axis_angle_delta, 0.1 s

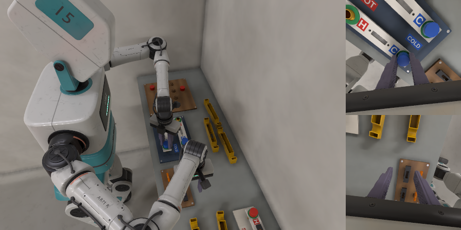R 428 -217 108, 0 0 -100, -99 -12 0, 53. L 352 51 55, 1 0 -100, 82 -57 1, 30. Base. Camera 325 -643 991, 6 68 -73, 99 -10 -2

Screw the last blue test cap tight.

right position: 0.0 0.0 0.0
left position: 0.0 0.0 0.0; rotation: 0.05 0.00 -1.00 9.5; gripper: 0.0
